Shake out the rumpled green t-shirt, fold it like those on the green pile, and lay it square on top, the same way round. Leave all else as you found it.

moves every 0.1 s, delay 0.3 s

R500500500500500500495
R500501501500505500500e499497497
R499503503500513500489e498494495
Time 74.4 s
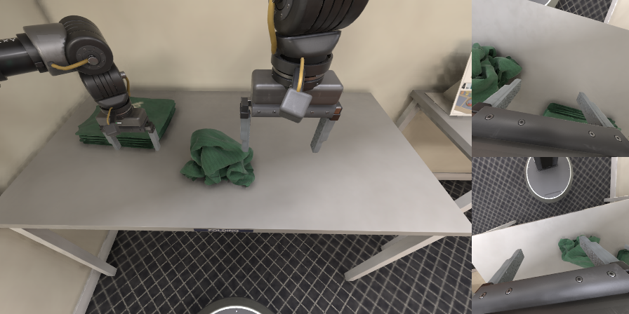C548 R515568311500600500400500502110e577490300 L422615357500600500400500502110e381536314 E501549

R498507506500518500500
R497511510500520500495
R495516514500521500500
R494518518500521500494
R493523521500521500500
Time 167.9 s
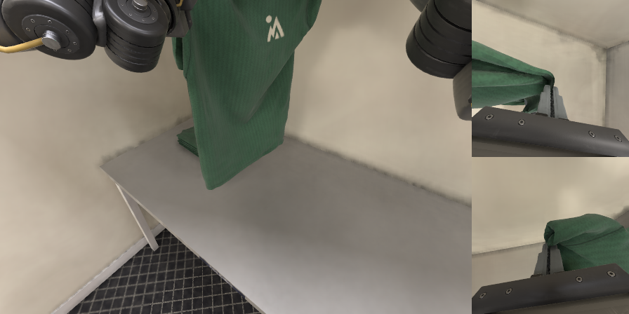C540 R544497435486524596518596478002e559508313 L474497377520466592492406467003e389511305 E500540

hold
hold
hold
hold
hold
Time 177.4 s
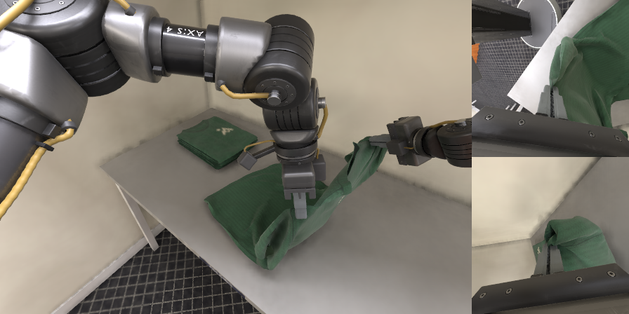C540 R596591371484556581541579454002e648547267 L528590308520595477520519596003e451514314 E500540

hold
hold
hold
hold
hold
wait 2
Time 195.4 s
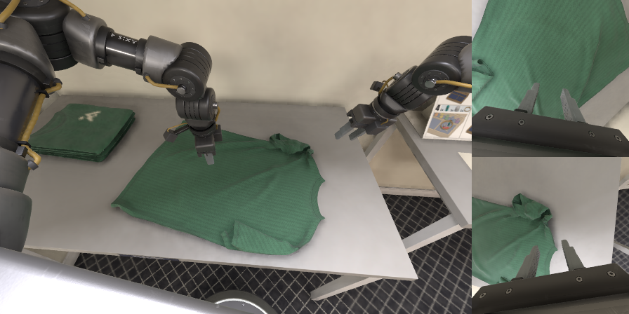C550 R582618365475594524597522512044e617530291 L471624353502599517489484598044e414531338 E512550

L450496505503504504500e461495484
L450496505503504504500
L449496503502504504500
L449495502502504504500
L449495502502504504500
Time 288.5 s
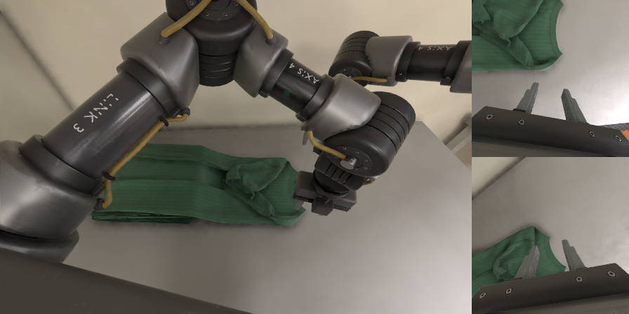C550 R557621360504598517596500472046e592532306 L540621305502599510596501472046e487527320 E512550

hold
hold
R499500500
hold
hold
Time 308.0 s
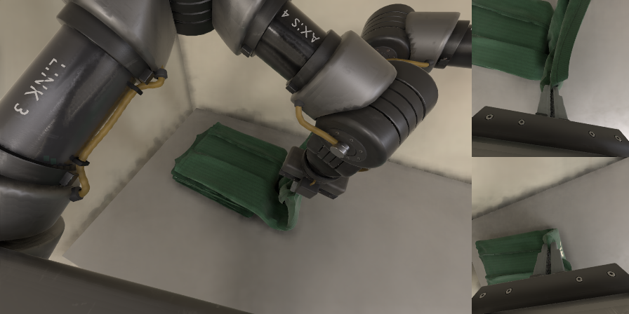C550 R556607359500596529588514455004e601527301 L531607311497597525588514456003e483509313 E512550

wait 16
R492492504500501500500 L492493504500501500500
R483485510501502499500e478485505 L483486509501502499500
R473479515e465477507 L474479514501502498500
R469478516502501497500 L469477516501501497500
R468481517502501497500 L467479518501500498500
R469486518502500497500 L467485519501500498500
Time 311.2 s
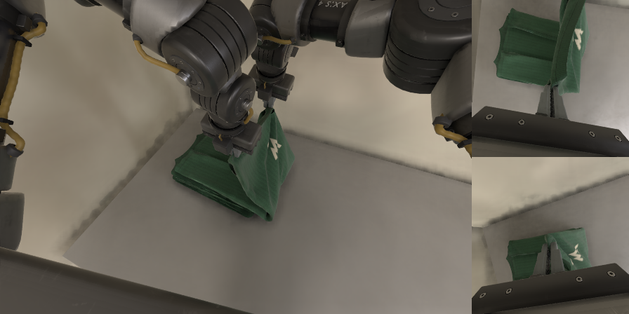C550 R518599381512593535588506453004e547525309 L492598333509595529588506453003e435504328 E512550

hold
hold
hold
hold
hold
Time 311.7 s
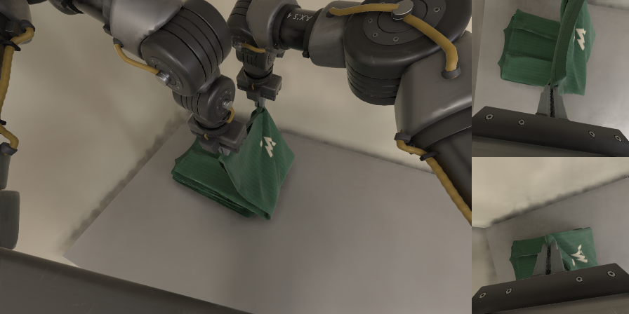C550 R515600383513592536588505453004e541528309 L489600334510595530588506453003e431505329 E512550

L499500501
hold
hold
hold
hold
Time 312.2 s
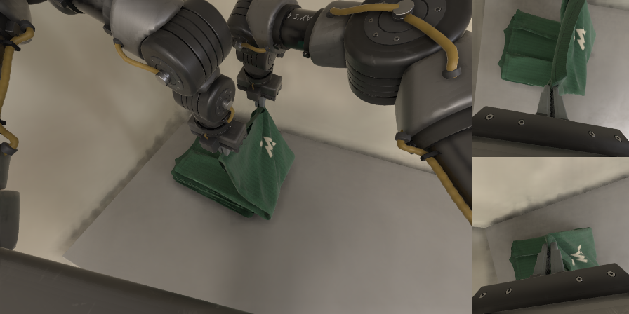C550 R515600383513592536588505453004e541528309 L489600335510595530588506453003e430505329 E512550

hold
R501499500 L501499499 B500500501
R502499500 L501499499500501500500 B500500502
R502499500500501500500 L502499500 B500500504
R503500499 L502500500 B500500505
R503500499 L503500500 B500500507
R505500499500501500500 L503500500500501500500 B500500508
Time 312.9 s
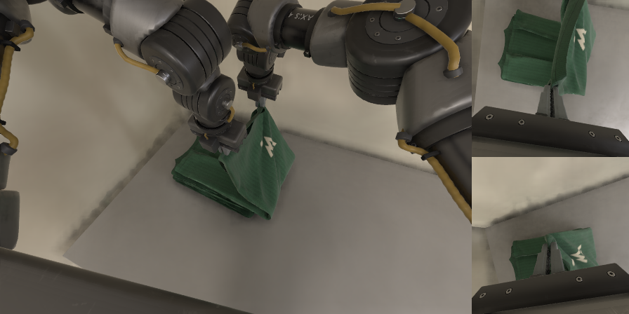C550 R515600383514592536588505453004e541528309 L489599335510595530588506452003e430505329 E512550

R507499499 L505500500 B500500510
R509500499500501500500 L506500500500502500500 B500500511
R511500499500502500500 L508500500 B500500513
R512500498 L509499500500502500500 B500500514
R514500497500502500500 L510500499500502500500 B500500516
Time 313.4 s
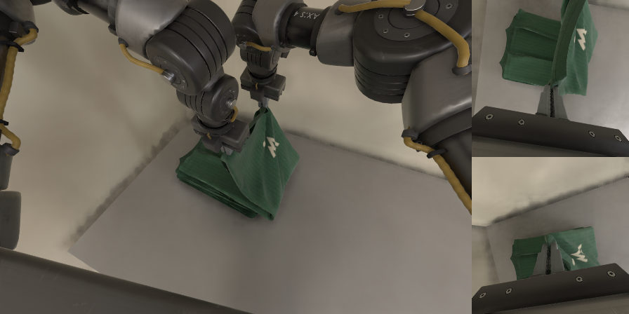C550 R518600382514593535587505451004e544527309 L491600335510595530587506451003e432506329 E512550

R516499497500503500500 L511500499500503499500 B500500517
R518499497500503500500 L513500499500503499500 B500500518
R519499496500504500500 L514499500500504500500 B500500519
R520500495500503500500 L515499499500504500500e512498498 B500500520
R522500495500504500500 L515500499500504500500 B500500521
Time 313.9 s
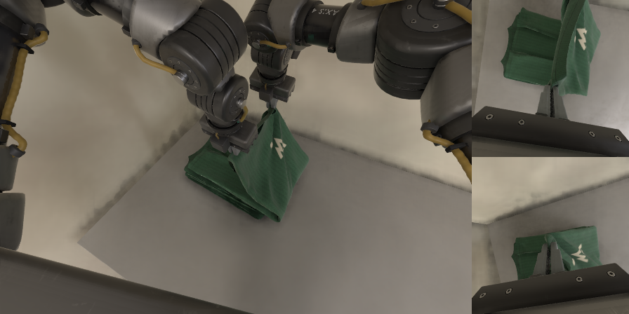C550 R524600381515593535585505448004e550526310 L496600335512595529585505448003e436506330 E512550

R523500494500504500500 L516500498500504500500 B500500522
R523500494500504500500e520494498 L517500498500504500500 B500500523
R524499494500504500500 L518499498500504500500 B500500523
R526499493500505500500 L518499497500504500500 B500500524
R527500491500505500500 L519500497500504500500 B500500524
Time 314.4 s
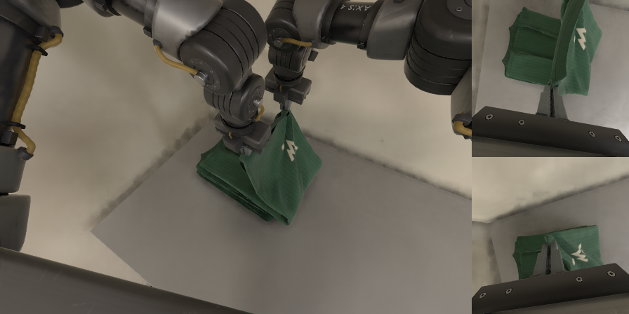C550 R536600378518593533581506442004e562524310 L504600334514595528581506442003e442506329 E512550

R527500491500505500500 L520500497500505500500 B500500525
R527500491500504500500 L520500497500505500500 B500500525
R527500490500505499500 L520500496500505499500 B500500526
R528500489500505499500 L520500495500505499500 B500500526
R527499488500505500500 L520499495500505500500 B500500526
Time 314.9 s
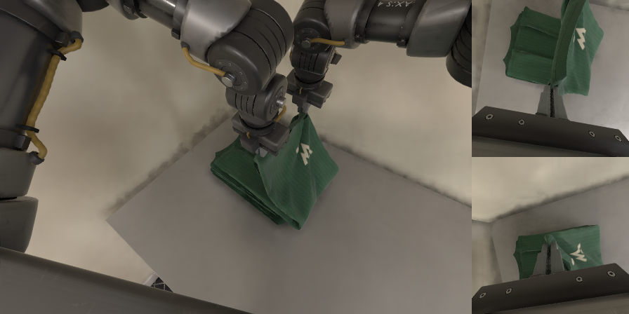C550 R549600374520593532576506435004e573522308 L514599333516595527576506435003e450507328 E512550

R528499488500505500500 L521499495500505500500 B500500526
R529500487500505500500 L522500494500505500500e517499494 B500500527
R528500487499505500500 L521500494500505500500 B500500526
R528500486500506500500 L520499494500506500500 B500500526
R527499486500506500500 L520499493500506500500 B500500525
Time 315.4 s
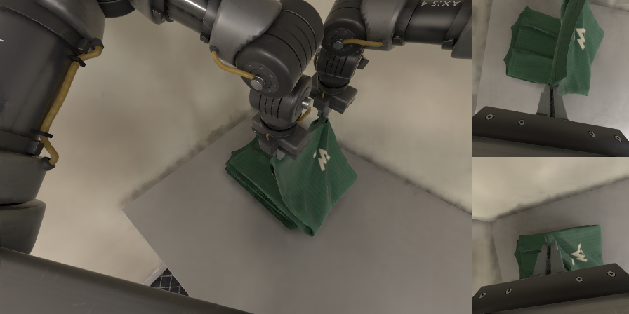C550 R563600369523592530570505429004e586521305 L524599330518595525570505429003e457508327 E512550

R527500486500505500500e522495489 L519500493500505500500 B500500524
R527499485500505500500 L520500492500505500500 B500500524
R526500485500505500500 L520500492500505499500 B500500524
R524500485500505500500 L519500492500505499500 B500500523
R523500485499505500500 L518499493500505500500 B500500522
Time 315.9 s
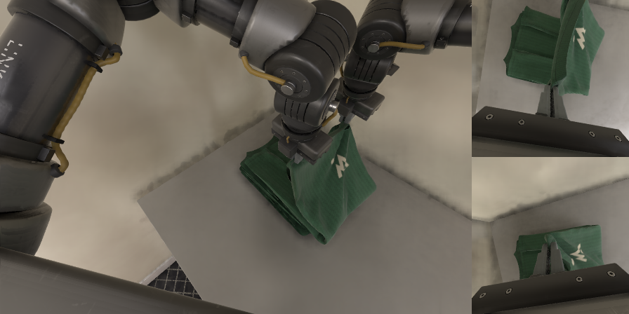C550 R577600361526592528563506423004e598519299 L534599327520595523563506423003e466509324 E512550

R523499485500505500500 L517500492500505500500 B500500521
R522499485500504500500 L517500492500504500500 B500500521
R521500485500504500500 L516500491500504500500 B500500520
R519500486500504499500 L515499492500504500500 B500500518
R519500486500504499500 L514499492500504500500 B500500516
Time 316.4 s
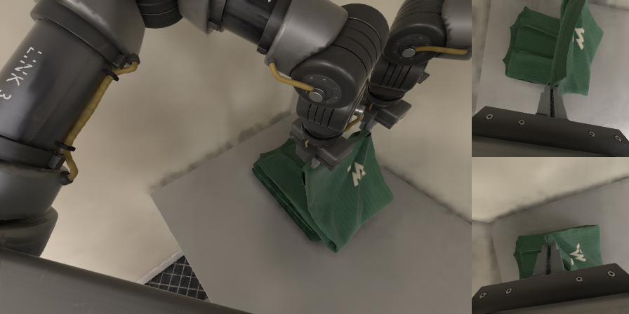C550 R589600354528593526556506418004e608519294 L543599323523595521556505418003e472510321 E512550

R518500486500504500500 L514500493500504500500 B500500515
R516500487500504500500 L513500493500504500500 B500500514
R515500488500503500500 L512500493500503499500 B500500513
R513499490500502500500 L509499494500503499500 B500500511
R512499490500503500500 L508500495500502500500 B500500510
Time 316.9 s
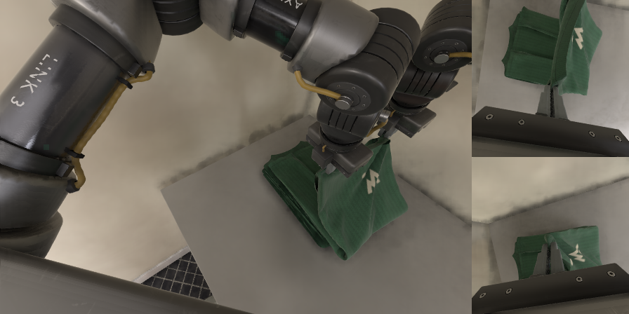C550 R597600348530593524551506414004e614519288 L550599320524595520551505414003e478510319 E512550

R510499491 L508500495500502500500 B500500509
R509500491499502500500 L507500495500502500500 B500500507
R508500493499502500500 L506499495500502500500 B500500505
R507500494 L505499496500502500500 B500500504
R505500495 L505500497
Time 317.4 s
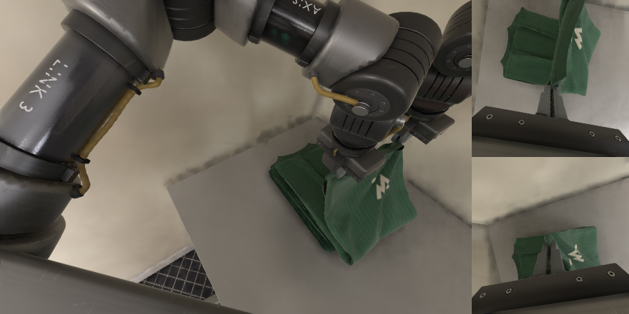C550 R603600342531593522547505412004e620520284 L555599317525595519547505412003e481511317 E512550

R504500496500501500500 L503500498
R503500497 L503500498500501500500
R503500497
hold
hold
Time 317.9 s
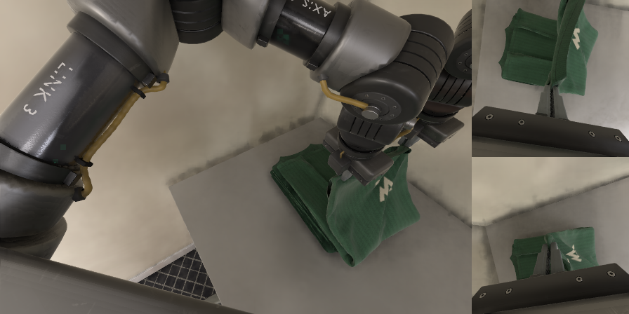C550 R606600340531593521545505411004e622520282 L557599315525595518545505411003e483512316 E512550

hold
hold
R496500506500501499500e491495506 L496502507
R493501513500501498500e482490512 L492505514499500499500
R490503521500501497500e473489518 L488507522498501498500
R488506525499500497500e469490520 L486509526498501497500
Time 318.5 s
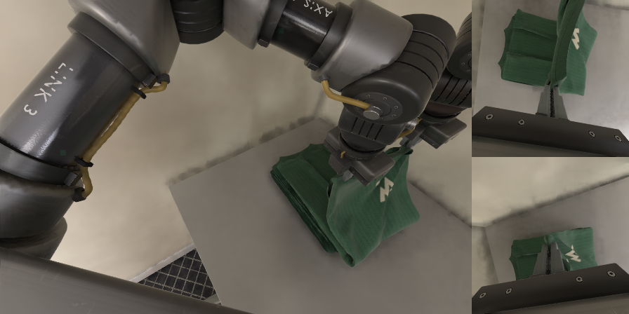C550 R606600340531593521545505411004e621519283 L557600316525595518544505411003e483512316 E512550

R487509526499500496500e466494522 L486510526498500497500
R488510524499500496500e466499523 L488511524499500497500
R489512522500500496500e468505523 L489512523499500497500
R490513522500500496500e471509521 L490513522499500497500
R490516521500500496500 L489516523498500497500
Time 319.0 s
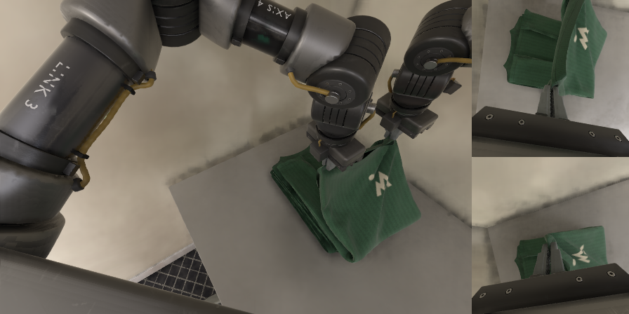C550 R601604351537591519544501410004e606516293 L551604327529594515544501410003e474516324 E512550

R489519520499500496500 L489518523498500497500
R489520520499500495500 L490519521498501497500
R490521520499500495500 L490521519499501497500
R491521518500500495500 L490521518499500496500
R492522517500500496500 L490522518499500496500
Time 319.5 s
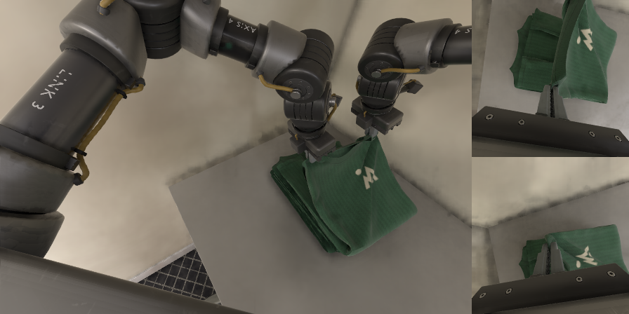C550 R596611361542589517544497410004e596521301 L547611338534593513544497410003e467522330 E512550

R492522515499500496500 L491522517498500497500
R491523515499500496500 L491523516498500497500
R491523515499500495500 L491523515498500497500
R493523514499500495500 L492524514499500497500
R493524514499500496500 L493525514499500497500
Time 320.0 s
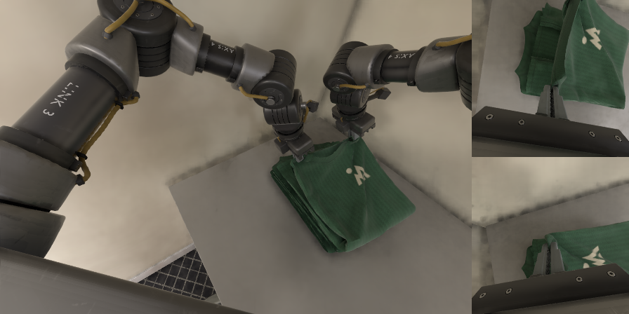C550 R591623370549586515543492410004e579535311 L542623348539591510543491410003e458534337 E512550

R494525513499500497500 L494526513499500497500
R495522511500500497500 L496522511498500497500
R495517508500499497500 L497517507
R497509504 L498509504500500498500
L499503501500500499500
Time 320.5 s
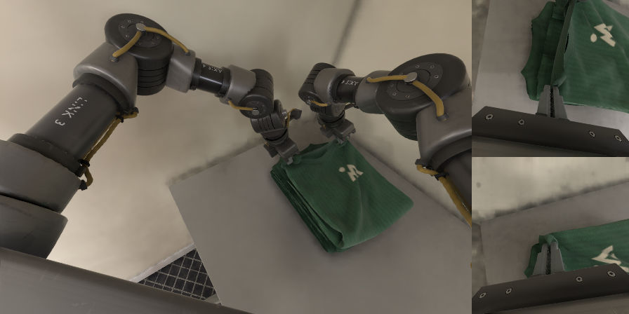C550 R588635377554583513542487410004e564552315 L539636354544590507542487410003e453546340 E512550

hold
hold
hold
hold
hold
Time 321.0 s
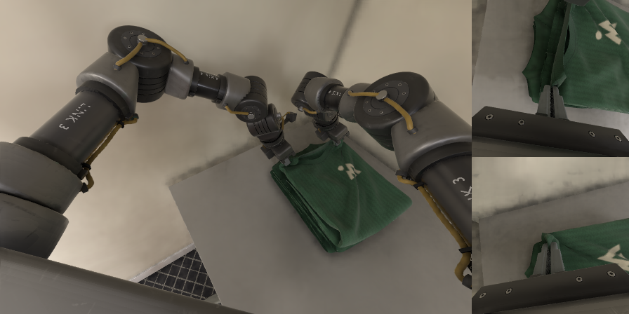C550 R588638378556582514542487410004e561555315 L538638355545589507542486410003e452548340 E512550

L500500499e503495499
Le505489498
Le510482496
Le513477494
Le515478493
Le514481493
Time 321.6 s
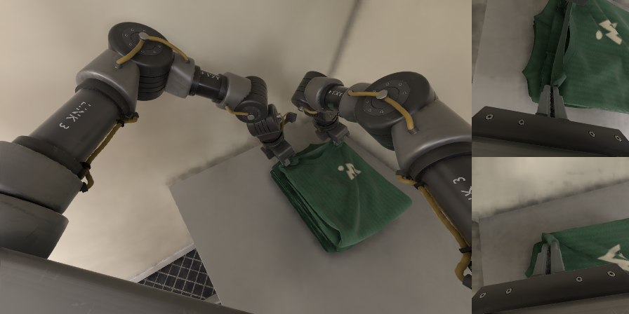C550 R588638378556582514542486410004e561555315 L538638355545589507542486410003e454544340 E512550

hold
hold
hold
R499501500 L498501501
R499503499 L497503501e496504502
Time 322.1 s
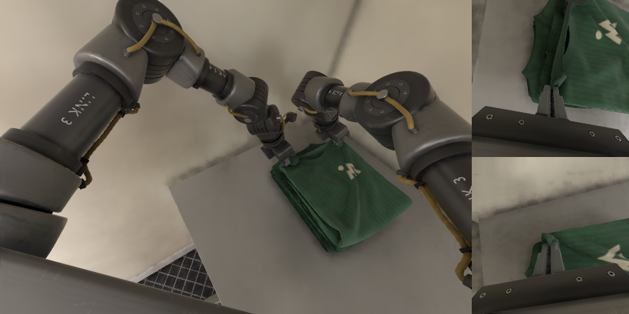C550 R588637378556582514542487410004e561555315 L538638355545589507542486410003e459537337 E512550

R497504499 L496504502e494507503
R496504499 L496505502e492510504
R496503499 L496505502e492511504
R498503499500500500522 L496504502500500500523e494508503
Le496506502
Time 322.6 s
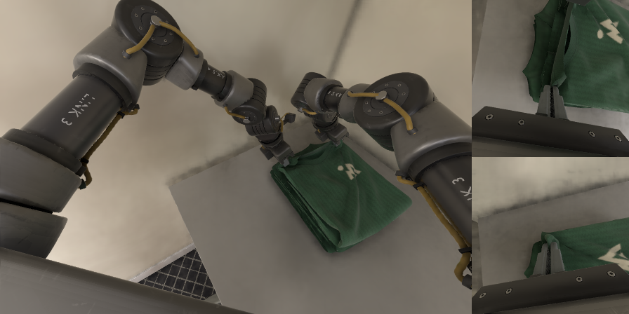C550 R587638378555582514542487410004e561556315 L537639356545589507542486410003e457539338 E512550

R500501500
hold
hold
hold
hold
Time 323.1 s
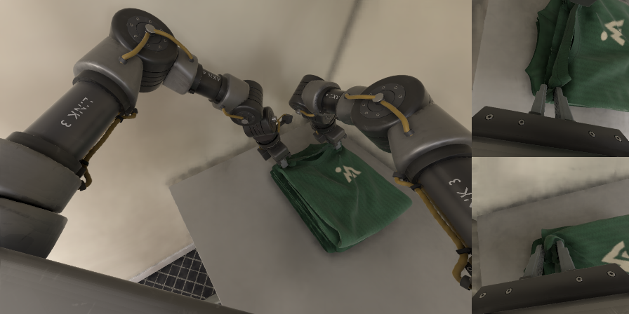C550 R586640378555582514542487410026e560557315 L536641356545589507542486410026e455542339 E512550

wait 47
L501500499
hold
hold
hold
hold
hold
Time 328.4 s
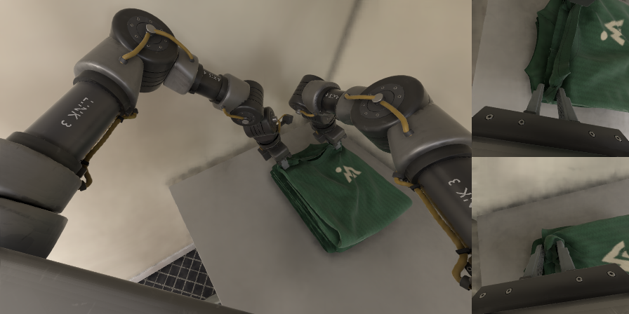C550 R586640377555582514542487410026e560557315 L536641356545589507542486410026e455542339 E512550

hold
R497500504501500501500e499507500 L499500504502500501500
R495500508503500502500 L497500508504500502500e500501500
R494500511505501502500 L495500512506500503500e500501500
R494498513506500502500 L493499514507500503504e497502501
R493498513506500503500 L493498515508500503500
R494498512507500503504 L493498515508500504500e500500500
R495499511507500503500 L495498512508500504500e503499499
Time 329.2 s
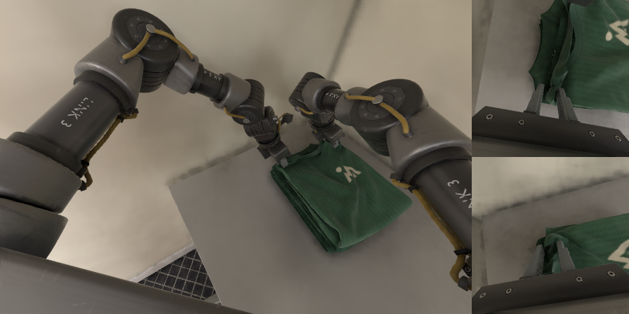C550 R584640381554583517542491410026e559559315 L535641359543590512542492410026e455542339 E512550

R496500510507500503500e511499500 L496497509508500504500e503498499
R497499508506500503497e515499500 L497493506506500503500e501497500
R497497506506500503500e516497499 L498489505e497496500
R497490505 L498488503501500501503e495494500
R498484504502500501500 L499487502
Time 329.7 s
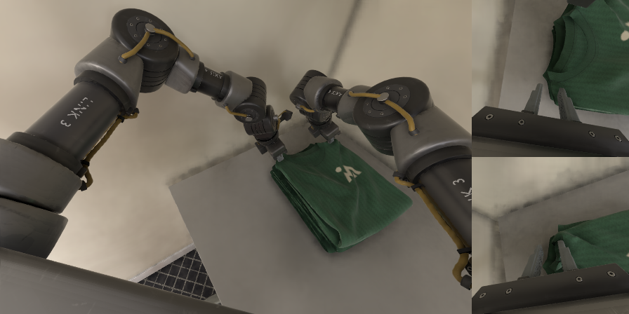C550 R582639386550583526542504409030e563558315 L532639366537590524542507409030e456541339 E512550

R499481502 L499486501500500500495
R500482500 L499485501
R500484500 L500487501
R500488500 L500491501
R500493500 L500495500
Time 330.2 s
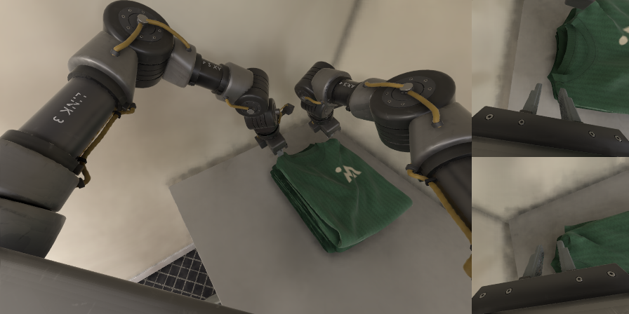C550 R581633388548582530542509410027e567553314 L531633367536590525542508410028e454538339 E512550

hold
hold
hold
R501489493500500503510 L499492494500500501508
R502478485499499506526 L497483486499500501520
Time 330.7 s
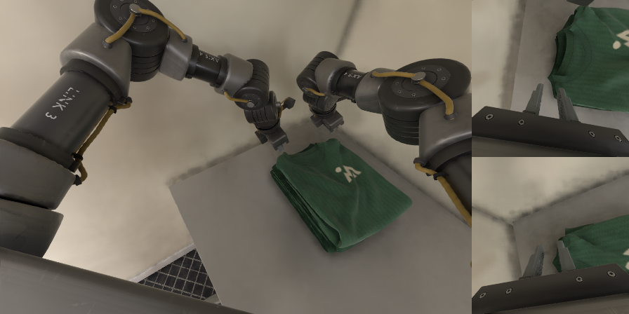C550 R581629388548583530542509410027e567550314 L531630367536590525542508410028e453536338 E512550

R507466477499499509500 L497473478498499502500
R509464470499499510521 L496471471497499503525
R513464465499499509500e552458478 L497471467496500503500
R516468462499499507510e547458474 L496475464496500503512
R518472460e540462473 L496479463
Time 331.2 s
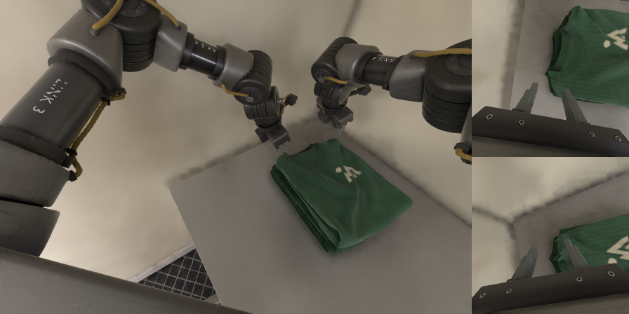C550 R583618381539587530542512410066e583538310 L530621360534591523542507410061e452528337 E512550

R519475459499500502510e535465472 L495481462499500501511
R521478457e533470471 L495484460
R522481456499500501509e533476470 L496486459500500500511
R523485455e530476468 L496489458
R522488455499500500505e527478468 L496491460499500500505
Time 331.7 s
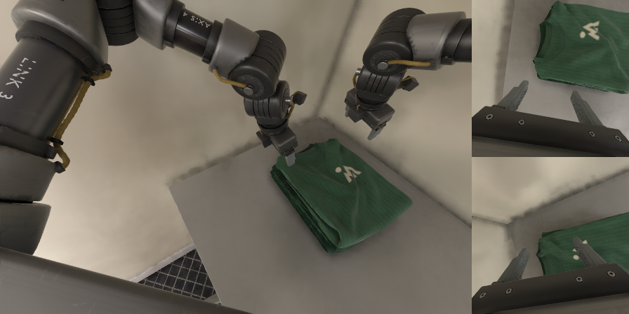C550 R591605361533589530542515410086e603520297 L528610341532593521542506410084e451517333 E512550

R519492460e524485472 L496494465
R515494470e520492478 L496497474
R509497484 L498499485
hold
hold
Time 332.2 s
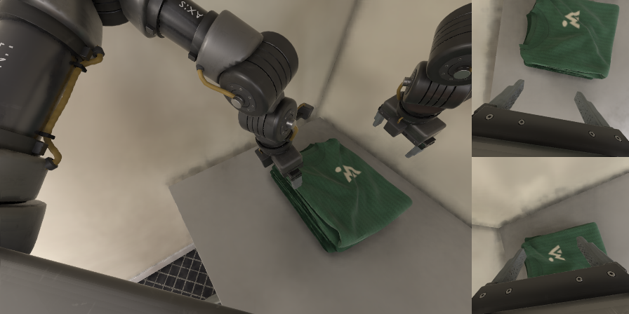C550 R600599343533589530542515411100e614512285 L526606324532593520543505410100e454511330 E512550

hold
R500500499
hold
hold
hold
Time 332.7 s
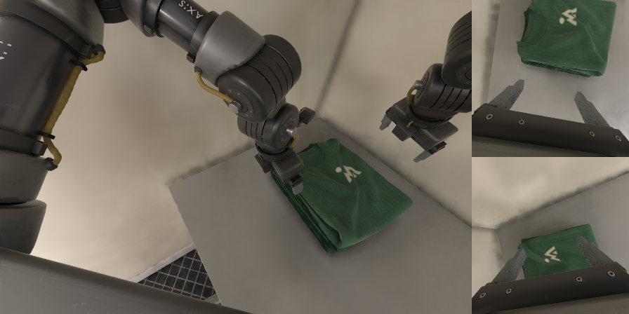C550 R602599340533590529542514410100e617511281 L526606322532593520542505410100e455510329 E512550

hold
hold
hold
hold
hold
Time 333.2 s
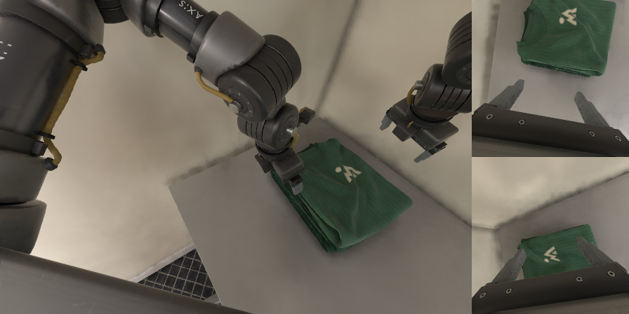C550 R602599340533590529542514410100e617511281 L525606322532593520542505410100e455510329 E512550

hold
hold
hold
hold
hold
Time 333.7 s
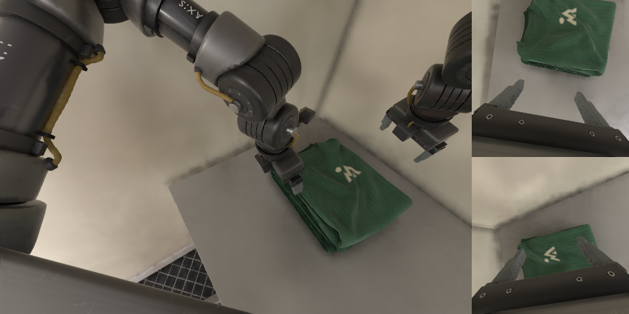C550 R602599340533590529542514410100e617511281 L525606322532593520542505410100e455510329 E512550

hold
hold
hold
hold
hold
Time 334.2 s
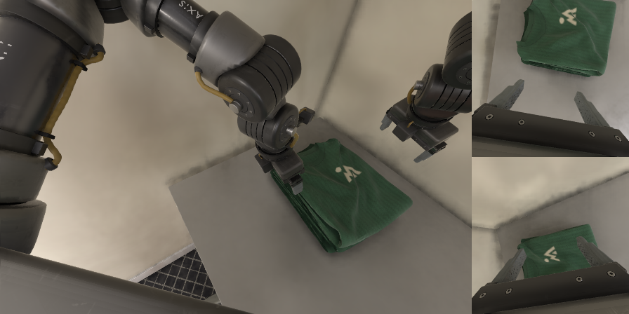C550 R602599340533590529542514410100e617511281 L525606322532593520542505410100e455510329 E512550

done
